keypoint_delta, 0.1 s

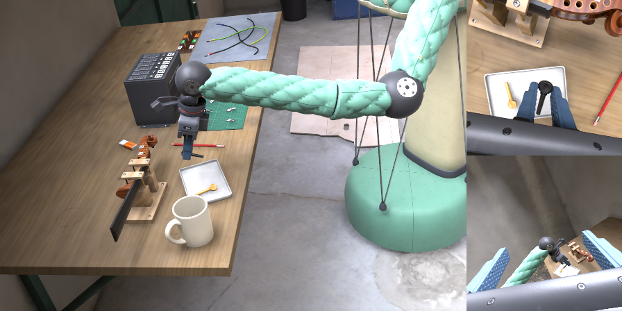R -108 341 1505, -40 7 -91, -88 24 41, 110. L -238 753 1133, -27 96 -1, 7 3 100, 20. Camera 1643, -9 57 82, 99 16 0

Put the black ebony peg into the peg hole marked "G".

R500500500499501500499500500 L504487502464486478468487519
